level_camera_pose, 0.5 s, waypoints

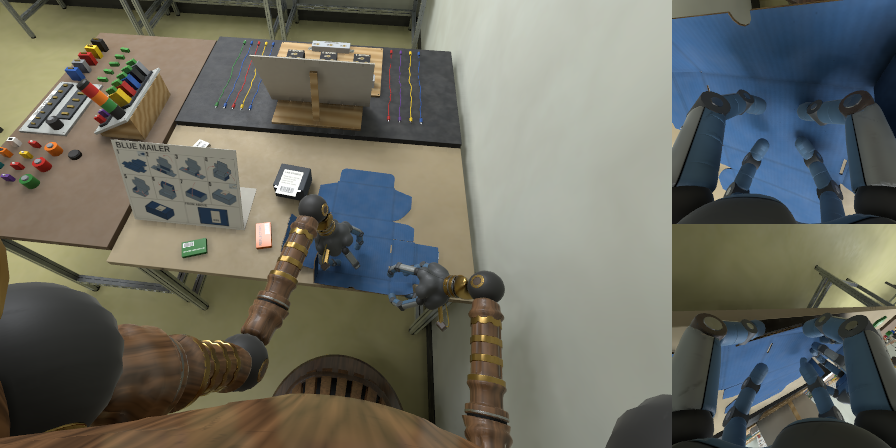R 205 957 332, -57 77 29, -61 -63 48, 75, tips 0 -47 179, 47 0 179, 0 47 179, -48 0 179. L 36 994 450, 35 93 -7, -77 25 -59, 63, tips 0 37 174, 45 0 178, 0 -45 178, -36 0 175. Base. Camera 1019, 0 87 50, 100 0 0
R551739333443577529439437548075t500500500i500500500m500500500r500500500 L509748363535593493423525441063t500500500i500500500m500500500r500500500 B500500500

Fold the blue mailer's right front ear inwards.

R552735343448584516429447547074i501499500 L509751363537593494424527441072t500509505r490500504
